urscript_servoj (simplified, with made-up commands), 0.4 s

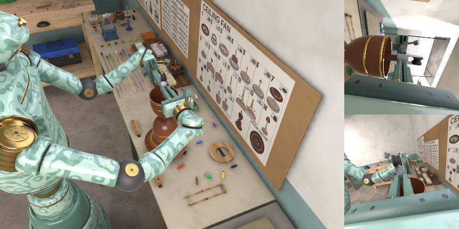R joints 69 28 -68 63 -42 74 -113, 556 -29 372, -7 100 3, 100 8 -1, 10. L joints 47 -9 14 71 120 -123 -124, 553 36 367, 1 -100 2, -13 1 99, 2. Torso joints 415. Base. Camera 250 -867 1103, 26 67 -70, 93 -37 -1
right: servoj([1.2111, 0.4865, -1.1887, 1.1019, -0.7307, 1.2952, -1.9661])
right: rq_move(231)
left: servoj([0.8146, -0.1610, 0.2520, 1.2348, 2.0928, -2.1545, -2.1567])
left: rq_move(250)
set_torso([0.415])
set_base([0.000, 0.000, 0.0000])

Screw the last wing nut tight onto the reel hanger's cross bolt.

right: servoj([1.2132, 0.4855, -1.1905, 1.0986, -0.7328, 1.2988, -1.9657])
right: rq_move(255)
left: servoj([0.8225, -0.1773, 0.2792, 1.2294, 2.0837, -2.1859, -2.3522])
left: rq_move(255)
set_base([0.000, 0.000, 0.0001])
